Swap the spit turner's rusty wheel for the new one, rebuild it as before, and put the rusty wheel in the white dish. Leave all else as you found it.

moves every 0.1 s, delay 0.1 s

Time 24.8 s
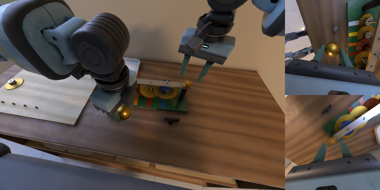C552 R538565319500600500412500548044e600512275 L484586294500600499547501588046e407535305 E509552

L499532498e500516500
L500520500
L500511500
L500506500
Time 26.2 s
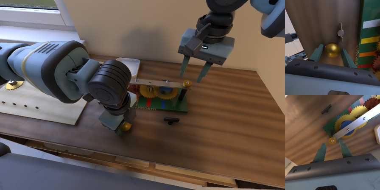C552 R538566320500600500412500548044e600512276 L484600294500600500547500588059e407541305 E509552

L500498500
L500493500
L500488500
L500483500
L500480500500501500485
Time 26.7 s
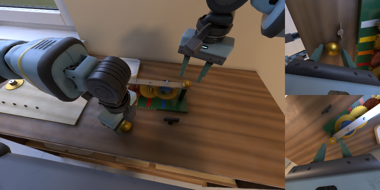C552 R538566320500600500412500548044e600512276 L484597294500600500547500588059e407539305 E509552

L498475502500506500500
L496472506500511500500
L493469513500514500500
L489469519500516500500
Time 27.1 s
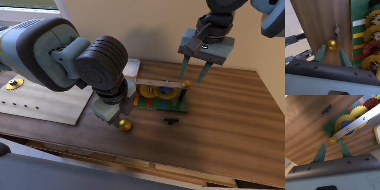C552 R538566320500600500412500548044e600512276 L482585295500600500557500582044e405533304 E509552

L486471523500517500500e486487493
L484474526500517500500e487489492
L483476529500517500500e488493493
L482479531501518500500e488494493
